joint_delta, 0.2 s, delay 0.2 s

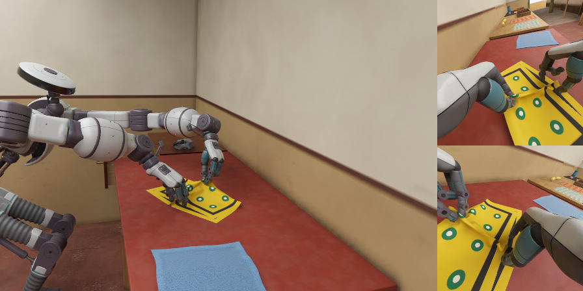R joints 10 113 20 120 58 -59 114, 739 -452 822, 25 20 -95, 63 -77 1, 31, tips 21 20 154, 22 88 155, 9 54 93. L joints 131 -8 -83 43 110 -63 -10, 862 -354 866, -29 -14 -95, -46 89 1, 0, tips 22 -49 152, 25 -70 154, 9 -56 81. Torso joints 207. Base. Camera 655 -1689 1379, 18 95 -26, 98 -18 4

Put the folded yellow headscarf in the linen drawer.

R496500501485531513480488t499510498i500497500m500501500 L500498500497500499498500t500498500i500502499m500500500 B500500500
